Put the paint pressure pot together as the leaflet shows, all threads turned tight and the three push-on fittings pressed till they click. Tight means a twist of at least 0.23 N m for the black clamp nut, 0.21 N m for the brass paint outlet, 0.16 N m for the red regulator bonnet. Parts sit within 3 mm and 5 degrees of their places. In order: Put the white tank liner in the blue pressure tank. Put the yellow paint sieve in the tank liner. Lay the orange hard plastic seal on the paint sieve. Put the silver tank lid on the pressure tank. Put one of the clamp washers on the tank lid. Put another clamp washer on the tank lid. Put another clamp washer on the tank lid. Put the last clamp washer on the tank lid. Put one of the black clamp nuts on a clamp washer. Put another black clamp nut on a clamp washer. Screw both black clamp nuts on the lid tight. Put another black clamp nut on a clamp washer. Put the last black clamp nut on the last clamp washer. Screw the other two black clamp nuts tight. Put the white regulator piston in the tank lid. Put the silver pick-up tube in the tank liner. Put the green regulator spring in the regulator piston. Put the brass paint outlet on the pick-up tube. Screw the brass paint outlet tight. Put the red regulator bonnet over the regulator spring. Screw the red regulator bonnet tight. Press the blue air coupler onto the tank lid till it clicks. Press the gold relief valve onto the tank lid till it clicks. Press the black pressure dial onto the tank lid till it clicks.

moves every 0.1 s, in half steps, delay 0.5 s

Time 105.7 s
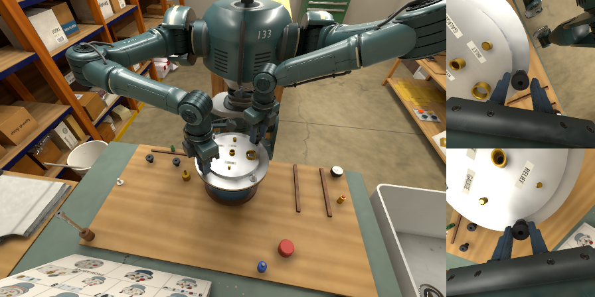C548 R482626346500600500547500412028e414561377 L525625376500600500573500569034e588535354

R498500501501612502500 L501500502500610500500e503508498
R498500501500610500500 L501500502500608500500
R498500501502608499500 L501500502500610500500
R498500501502608499500e503490500 L501500502500610500500
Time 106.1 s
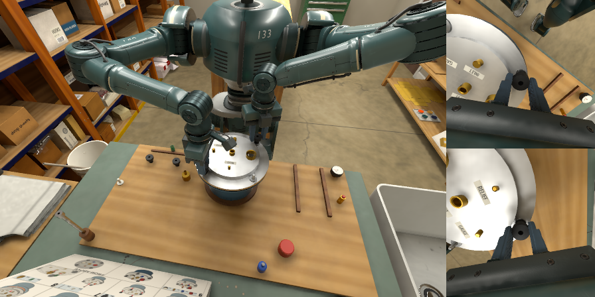C548 R482626346500600500466500406028e414559377 L524625375500600500599500512029e589537353

R500500503500610500500 L503500500499610498500
R501500502500610500500 L503500500499610498500e502504499
R501500502502610499500 L503500500499610498500
R501500502502610499500 L503500500499610498500
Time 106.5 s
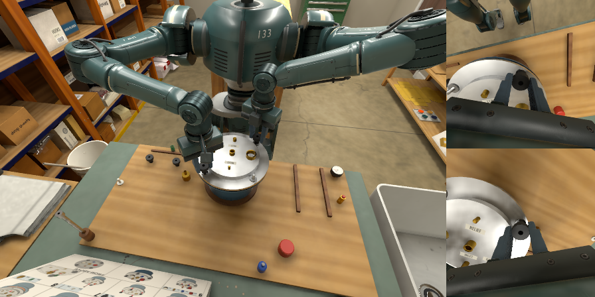C548 R482626345500600500407500463028e415558377 L524625375500600500575500434029e590539353

R501500502502610499500 L503500500499608498500e503504498
R501500502502594499510 L502500499499608498500
R501500502500518500508 L502500499499612498500
R501500502500434500500 L502500499500610500500e500506500
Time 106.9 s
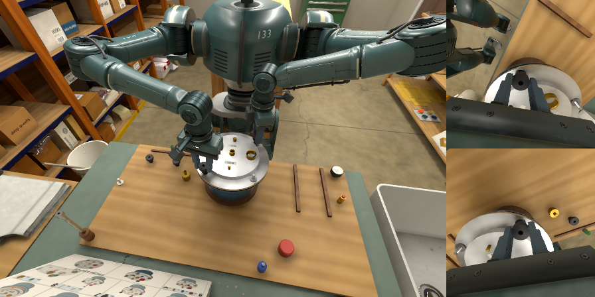C548 R482626345500600500410500543028e415556377 L524625376500600500502500400029e591542352

R501500502500396500500 L502500499500610500500
R501500502500390500500 L502500499500610500500
R500500500500388500500e500502500 L502500499500610500500
R499500498500390500500 L502500499500608500500
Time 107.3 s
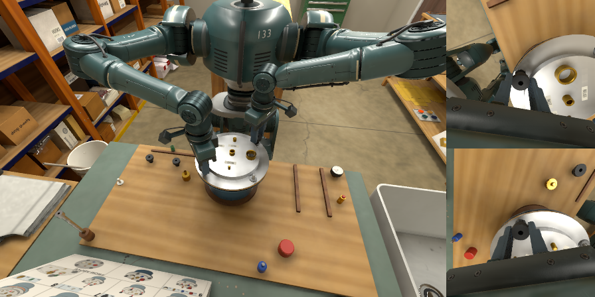C548 R482626346500600500468500595028e415556377 L524625376500600500427500432029e591544351

R499500498500390500500 L500500500500610500500e502502499
R500500500500390500500 L500500500499610498500
R500500500500390500500 L500500500500610500500
R500500500500392500500 L500500500500602500500e500504500
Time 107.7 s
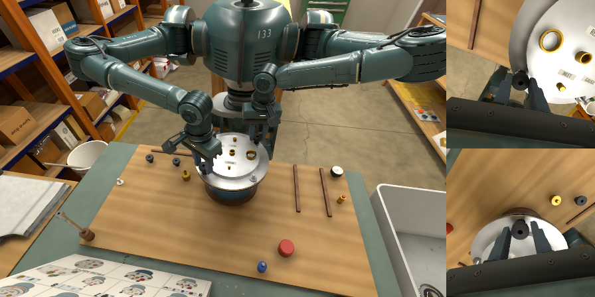C548 R482626346500600500417500556036e415557377 L524625376500600500400500509029e592546351

R500500500500390500500 L500500500500564500500
R500500500500390500500 L500500500500522500500
R500500500500390500500e500500500
R500500500499390498500
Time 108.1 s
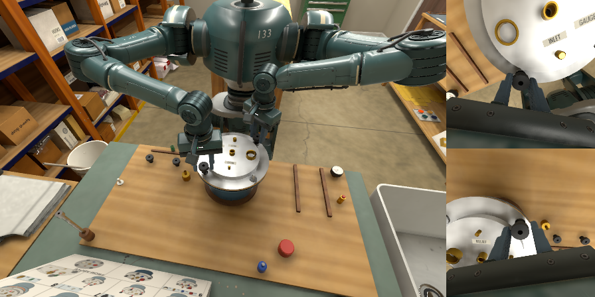C548 R482626346500600501403500476036e415558377 L525625376500600500440500580029e592547351

R500500500499390498500
R500500500500390500500
R502500499500390500500
R500500500500390500500e500498500
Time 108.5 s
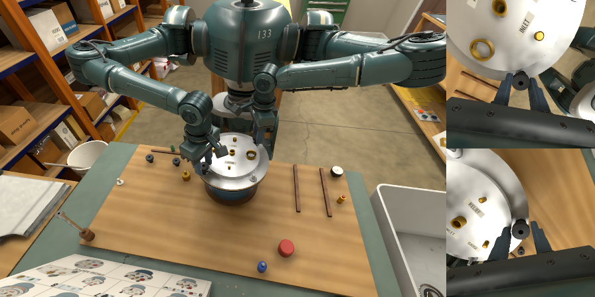C548 R482626346499600501452500412036e414560377 L525625376500600500484500599029e592548351

R500500500500390500500
R500500500500390500500
R500502500500390500500
R500500500500390500500
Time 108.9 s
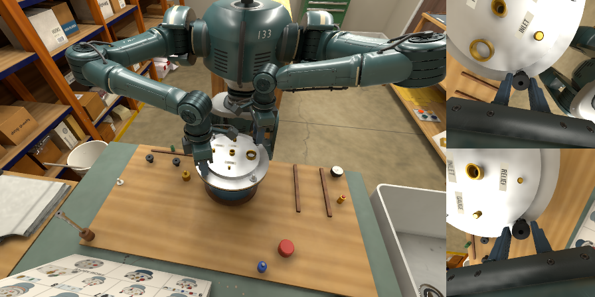C548 R482626346500600500523500403036e414560377 L525625376500600500485500599029e592548351

R500500500500390500500e500498500
R500500500500390500500
R500500500500390500500
R500500500500398500500
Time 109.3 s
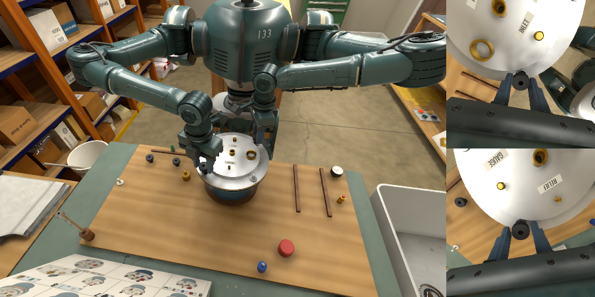C548 R482626346500600501592500461036e414561377 L525625376500600500485500599029e592548351

R500500500499438498500
R500500500500478500500
hold
hold
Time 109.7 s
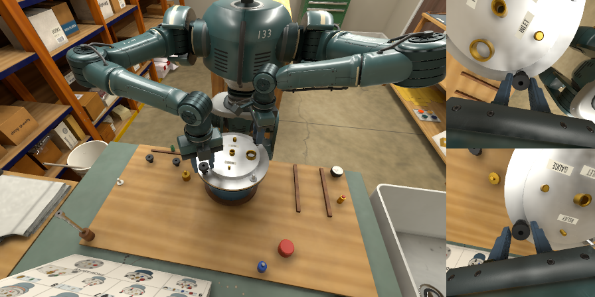C548 R482626346500600501594500533036e414561377 L525625376500600500485500599029e592548351

R500500500500546500488 L500500500500454500510
R500500500500594500500e497492502 L500500500500406500508
R500500500500610500500 L500500500500390500500
R498500501500608500500 L500500500500392500500e497488502
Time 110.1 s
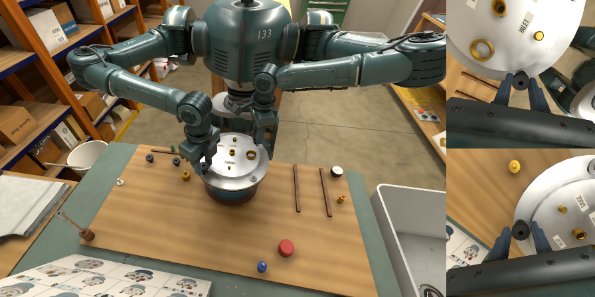C548 R482626346500600501560499580036e414562377 L525625376500600500485500599029e592548351

R498500501500610500500 L500500500500390500500
R498500501500610500500 L500500500500390500500
R500500500501610502500 L500500500500390500500e498492501
R500500500501610502500 L500500500500390500500
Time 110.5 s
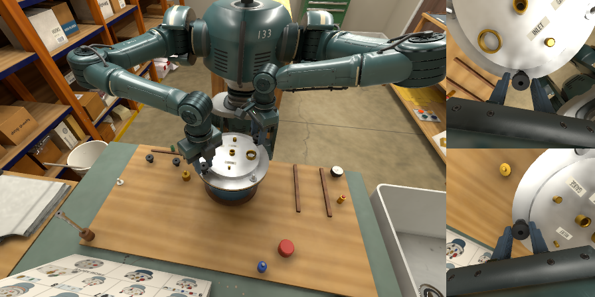C548 R482626346500600501583500555029e414562377 L525625376500600500452500588037e592547351

R500500500500610500500 L500500500500390500500
R500500500500606500500e500492500 L500500500500396500500e497492502
R500500500500578500500 L500500500500422500500
R500500500500550500500 L500500500498450501500
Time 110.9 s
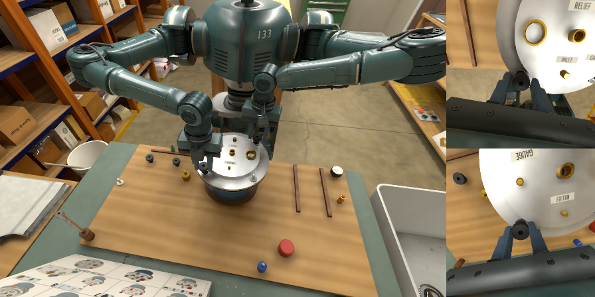C548 R482626346500600500597500476029e414561377 L525625376500600500403500523037e592546351

R500500500500540500500 L500500500498462501500
R500500500500536500500 L500500500500464500500
R500500500500536500500 L498500501500464500500
R500500500500540500500 L498500501500460500500
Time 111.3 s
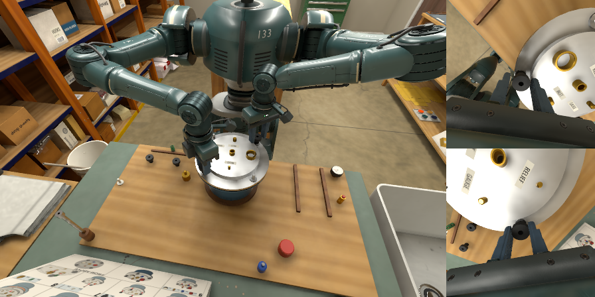C548 R482626346500600501548501412029e414560377 L525625376500600500417500444037e591544351

R500500500500566500500 L500500500500434500500e497490502
R500500500500594500500 L500500500500406500500
R500500500500608500500e504488499 L500500500500392500500
R500500500500610500500 L500500500500390500500e495488504
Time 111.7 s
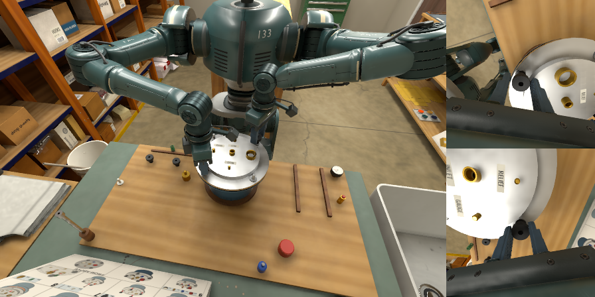C548 R482626346500600500516500401029e414560377 L525625376500600500440500420037e591544351

R500500500502610499500 L500498500500390500500
R500500500502606499500 L500498500500394500500
R500500500500580500500 L502500499500420500500
R500500500500552500500 L502500499500448500500
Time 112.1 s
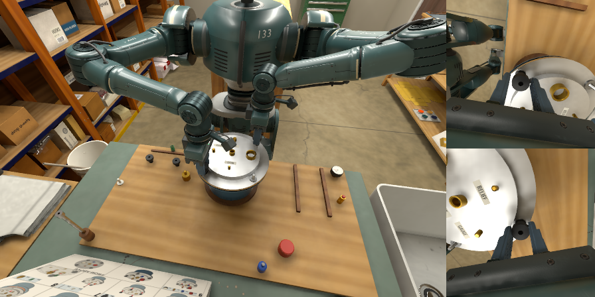C548 R482626346500600500466500406029e414560377 L525625376500600500486500401037e590542352

R500500500500538500500 L500500500500462500500e497492502
R500500500500536500500 L500500500500464500500
R500500500502536499500 L500500500498464501500
R500500500502542499500 L500500500498460501500
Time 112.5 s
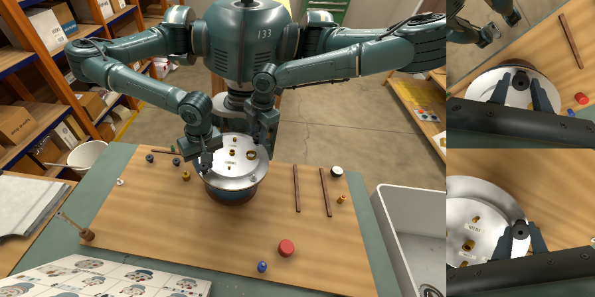C548 R482626346500600500412500452029e415558377 L524625376500600500555500417037e590540352

R500500500500568500500 L500500500500434500500
R500500500500588500500 L498500501500412500500e492488503
R500500500500576500500 L500500500500424500500
R500500500500550500500 L500500500500450500500
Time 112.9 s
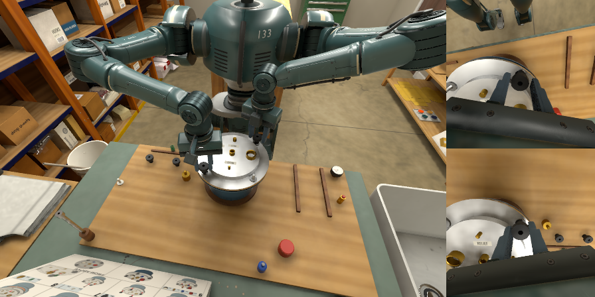C548 R482626346500600500400500494029e415558377 L525625376500600500586500449037e590539353

R500500500500540500500 L500500500500460500500
R500500500500536500500 L500500500500464500500
R500500500500536500500 L500500500500466500500
R500500500500542500500e503492500 L500500500500460500500e497492502
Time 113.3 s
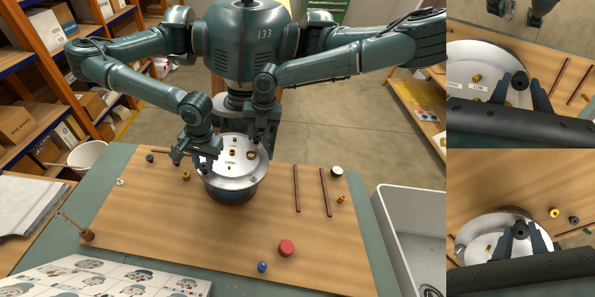C548 R482626346500600500409500542029e415557377 L525625376500600500600500496037e589538353

R500500500502566499500 L500500500500432500500
R500500500502584499510 L500500500500416500488
R500500500500544500508 L500500500500456500500
R500500500500492500500 L500500500500508500500
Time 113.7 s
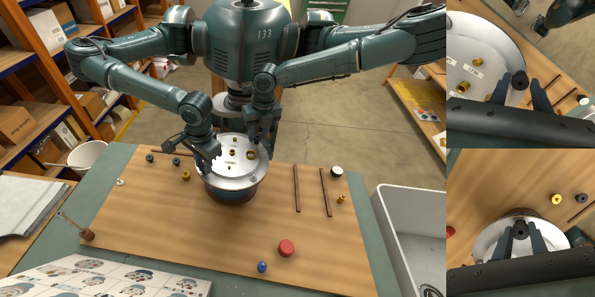C548 R482626346500600500429500570029e415557377 L525625376500600500596500530037e589537353

R500500500500468500500 L500500500500532500500e500500500
R500500500500464500500 L500500500500536500500
R500500500500464500500 L500500500500538500495
R500500500500458500500 L500500500500542500500
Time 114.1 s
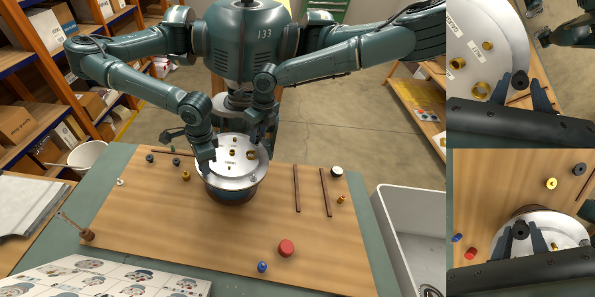C548 R482626346500600501469499595035e415556377 L525625376500600500572500570036e588536354

R500500500500432500500 L500500500500568500500
R500500500500404500500e500500500 L501500502500596500500e503508498
R500500500500394500500 L501502502502606499500
R501500502500392500500 L501502502502610499500
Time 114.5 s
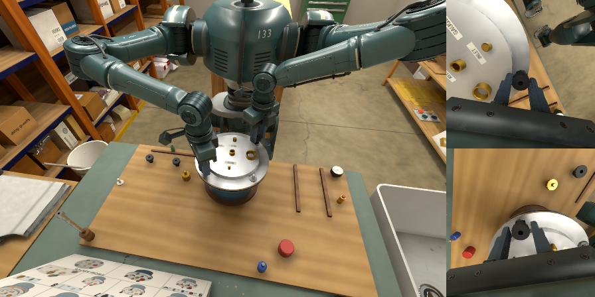C548 R482626346500600500459500591037e415556377 L525625376500600499579500561029e588536354

R500500503500390500500 L501502502500610500500e503510498
R500500500499390498500 L501502502500610500500
R500500500499392498500 L501502502499608498500
R500500500498390501500e500500500 L501502502499610498500
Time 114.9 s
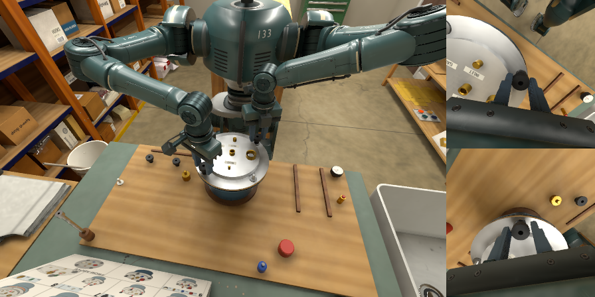C548 R482626346500600501423500564037e415557377 L524625375500600499598500521029e589538353

R500500500498390501500 L501502502500610500500
R500500500500394500500 L503502500500604500500e500506500
R500500500500420500500 L503502500499580498500
R500500500500450500500 L502502499499552498500
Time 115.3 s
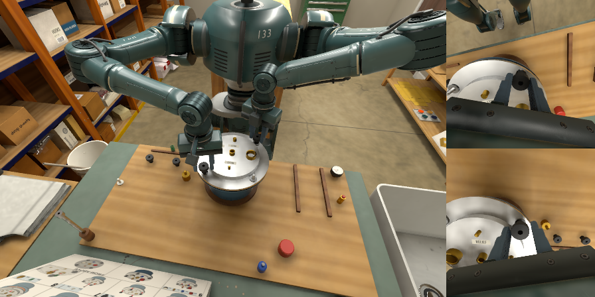C548 R482626346500600501403500477037e414559377 L524625376500600500575500434029e590540352

R500500500500462500500 L502502499500538500500
R500500500500464500500 L502502499500536500500
R500500500500464500500 L502502499499536498500
R502500499500460500500 L502502499499540498500
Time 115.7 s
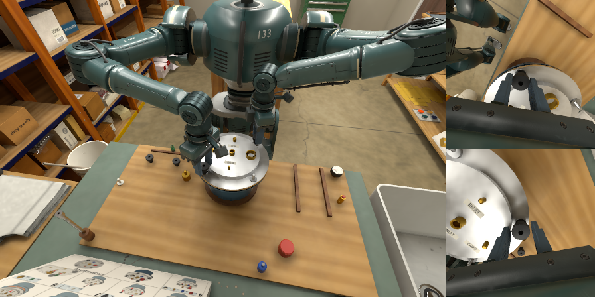C548 R482626346500600501452500413037e414559377 L524625376500600500503500400029e591542352

R502500499500434500500 L502502499500568500500
R500500500500406500500 L502502499500596500500e500504500
R500500500500394500500 L502502499499606498500
R500500500500390500500e498498501 L502502499499608498500
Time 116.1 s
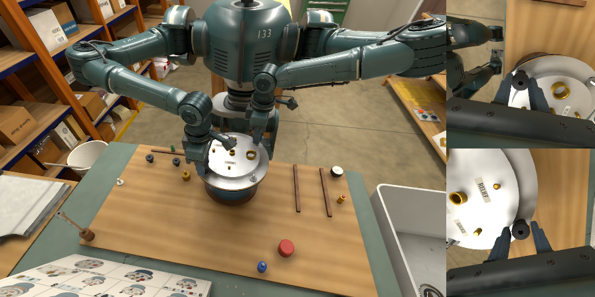C548 R482626346500600500484500401037e414560377 L524625376500600500469500405029e591543352

R500500500500390500500 L502502499500610500500
R500500500500390500500 L502502499500610500500
R500500500500392500500 L500502500499608498500e496504498
R502500499500396500500 L500502500499604498500
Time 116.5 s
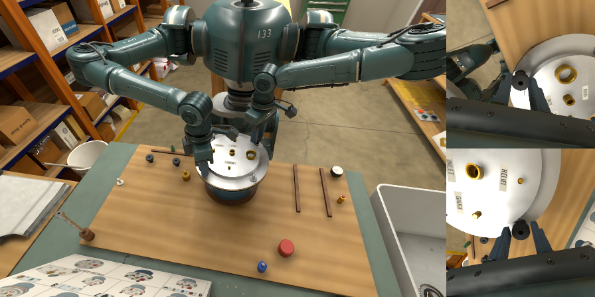C548 R482626346500600500524500403037e414561377 L524625376500600500433500425029e591544351

R502500499500420500500 L500502500500580500500
R500500500500450500500 L500502500502550499500
R500500500500462500500 L500502500502540499500
R500500500500464500500 L500502500500536500500e500496500
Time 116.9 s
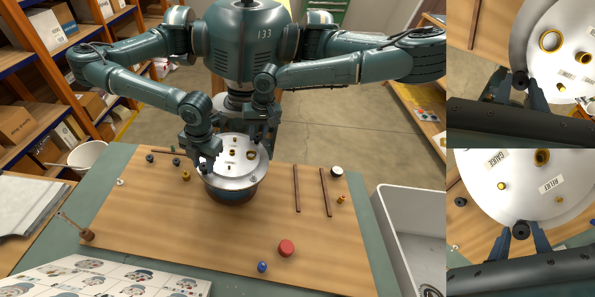C548 R482626346500600500592500462037e414561377 L524625376500600500400500509029e592546351

R500500500500464500500 L500502500500536500500
R500500500500460500500 L500502500500542500500
R500500500500434500500e498496501 L500502500500566500500
R499500498500420500488 L500502500500578500510
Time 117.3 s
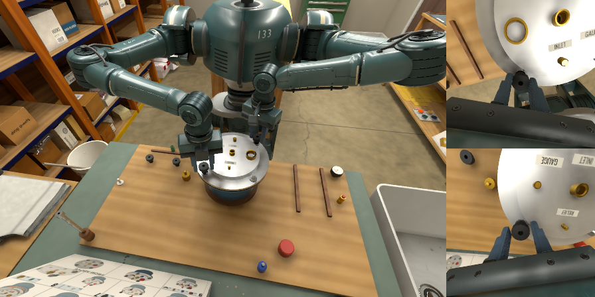C548 R482626346500600501598500521037e414562377 L525625376500600500423500564029e592547351

R500500500500486500500 L500502500500514500508
R500500500500566500500 L500502500500434500500e496494501
R500500500500602500500 L500500500500398500500
R500500500500610500500 L500498500500390500500
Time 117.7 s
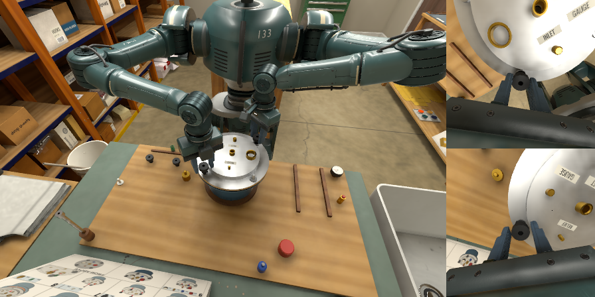C548 R482626346500600501587500549037e414562377 L525625376500600500446500584029e592547351

R500500500501610502500 L500500500500390500500e497492502
R500500500501610502500e500494500 L500500500500390500500
R500500500500610500500 L500500500500390500500
R500500500500610500500 L500500500500390500500
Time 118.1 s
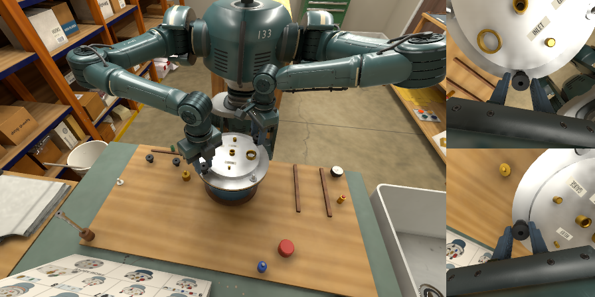C548 R482626346500600501583500556028e414562377 L525625376500600500452500588037e592547351

R499500498501608502500e502492499 L500500500500392500500e498492501
R499500498501604502500 L500500500500396500500
R498500501500580500500 L500500500500422500500
R498500501500552500500 L499500498500450500500
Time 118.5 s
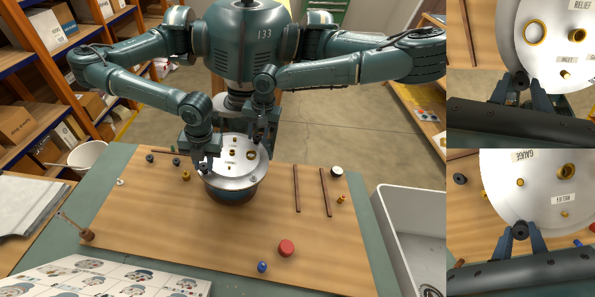C548 R482626346500600501597500476028e414562377 L525625376500600500403500524037e591546351

R498500501500540500500 L499500498500462500500
R498500501500536500500 L498500501498464501500e501492502
R498500501500536500500 L500500500498464501500
R498500501500540500500 L500500500500460500500
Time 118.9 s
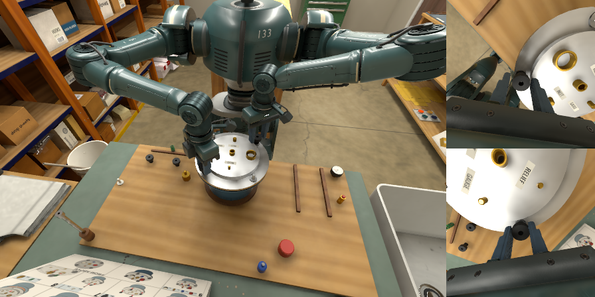C548 R482626346500600500549500413028e414560377 L525625376500600500417500445037e591544351

R498500501500568500500e500494500 L500500500500432500500
R498500501500594500500 L498500501500406500500
R498500501502606499500 L498500501500394500500e495490504
R498500501502604499500e504492499 L501500502500396500500
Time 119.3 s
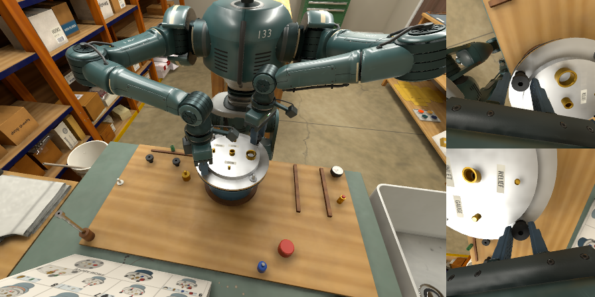C548 R482626346500600500516500401028e414561377 L525625375500600500440500420037e591544351

R498500501503578500500 L500498500500422500500
R498500501503550500500 L500500500500450500500
R498500501500538500500 L500500500500462500500
R498500501500538500500 L500500500500464500500
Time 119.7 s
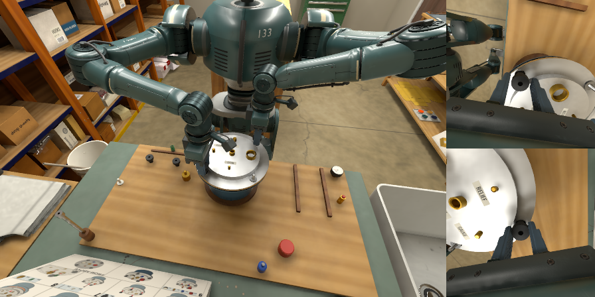C548 R482626346500600500465500406028e414560377 L525625375500600500487500401037e590543351

R498500501500536500500 L500500500500464500500
R498500501500540500500 L498500501500460500500
R498500501500566500500 L498500501500434500500e495488504
R500500503500590500500 L500500500500410500500
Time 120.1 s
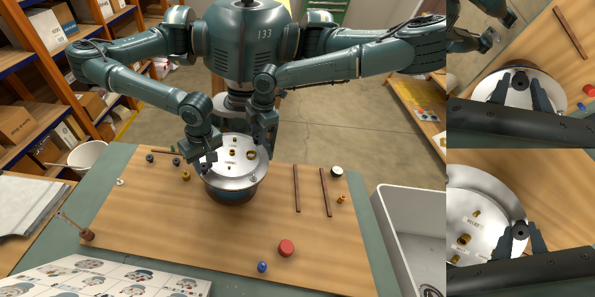C548 R482627345500600500418500442028e415559377 L525625376500600500545500411037e590541352

R500500503502576499500 L500500500500424500500
R500500503502552499500 L500498500500448500500
R500500503500538500500 L500498500500462500500
R501500502500536500500e500494500 L500500500500464500500
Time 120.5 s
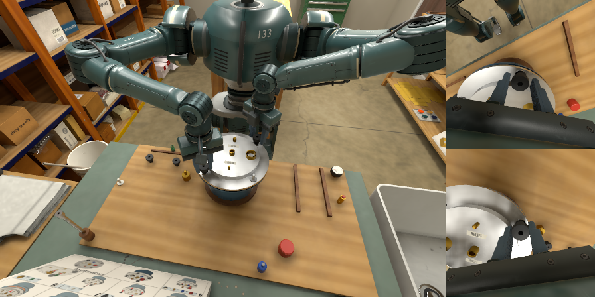C548 R482627345500600500405500469028e415559377 L525625376500600500569500428037e590541352

R501500502500536500500 L498500501500464500500
R501500502500540500500 L498500501500460500500
R501500502502566499500 L500500500500434500500e496490505
R501500502502594499500e503490500 L502500499500406500500
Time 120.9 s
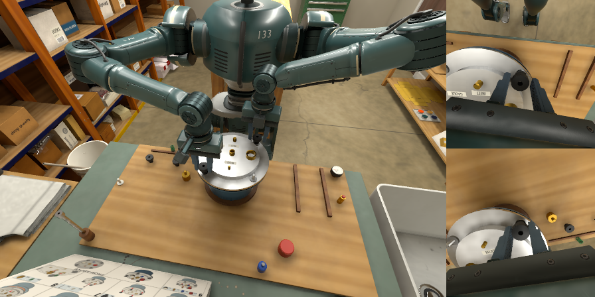C548 R482627345500600500403500522028e415558377 L525625376500600500597500474037e589539353

R501500502500606500500 L501500502500394500500
R501500502500602500500 L501500502500398500500
R501500502500564500500 L500500500500436500500
R501500502500522500500
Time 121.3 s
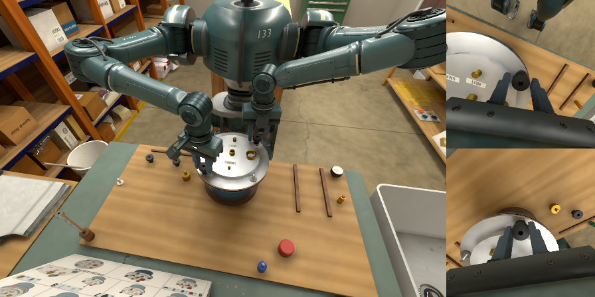C548 R482627345500600500413500550028e415558377 L524625376500600500600500503037e589539353

R500500500500494500500 L500500500500508500500
R500500500500490500500
hold
hold
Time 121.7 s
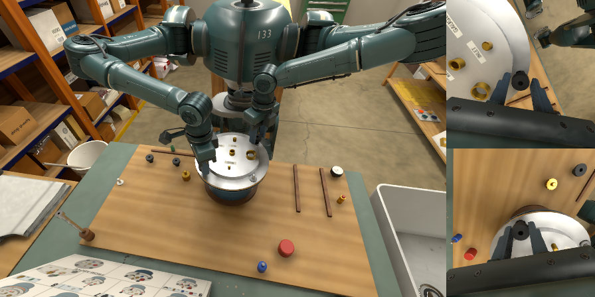C548 R482627346500600500470500595028e415556377 L525625376500600500571500570037e588536354

hold
R500500500500516500490
R500500500500532500500
R500500500500540500500
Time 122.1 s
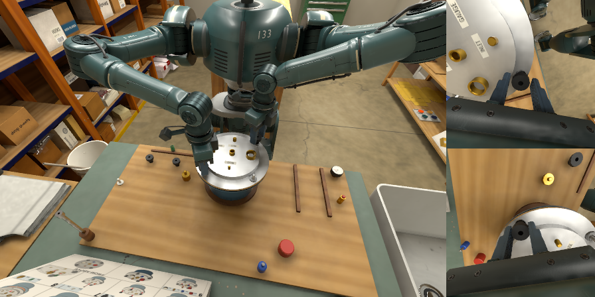C548 R482627346500600500475500597028e415556377 L525625375500600500567500574037e588536354

R500500500500538500500
R500500500500524500500
hold
hold
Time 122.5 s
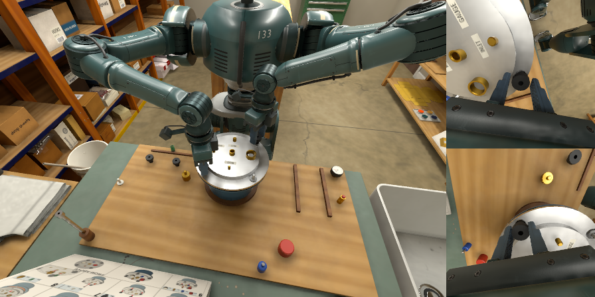C548 R482627346500600500483500598028e415556377 L525625375500600500568500574037e588536354

R500500500500502500511 L500500500500546500488
L500500500500592500500
L500500500500606500500e503508498
R500498500500500500511 L501500502500608500500
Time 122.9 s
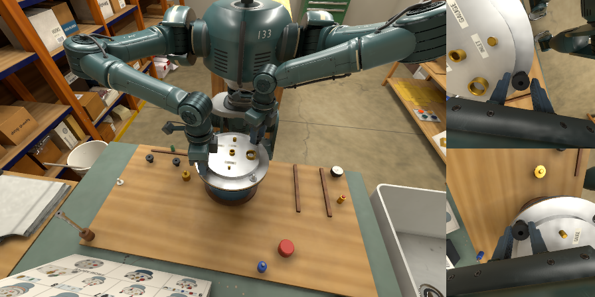C548 R482627346500600500503500600028e415556377 L525625375500600500568500574037e588536354

R500488503 L501500502500608500500
R496476505500498500500 L501500502500608500496
R486464518500494500500 L501500502500608500500e503506498
R470458534500488500500 L501500502500610500500
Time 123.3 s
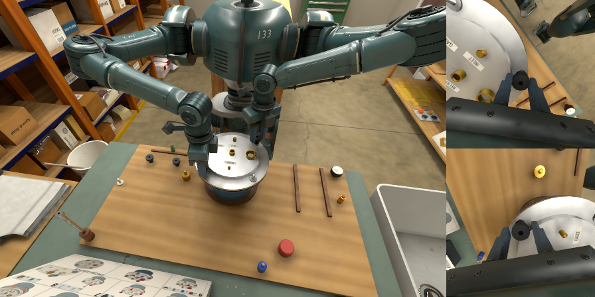C548 R482627346500600500504500600039e415556377 L525625375500600500593500538029e589538353

R453478554500484500500 L503500500500608500500
R443502565500482500500 L503500500500602500500e504506499
R453512554500488500500 L503500500500578500500
R468514535500492500500 L503500500500552500500
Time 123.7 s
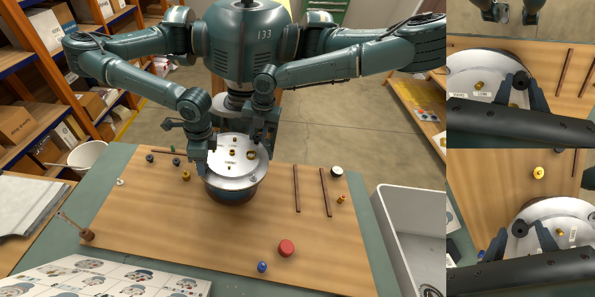C548 R481623346500600501502499600050e414555377 L524625375500600500591500458028e590540352

R477514526501494502500 L503500500500538500500
R479512525501496502500 L503500500500536500500
R479512525500496500500e479504525 L503500500500536500500
R477516529500494500500e475506530 L503500500500540500500
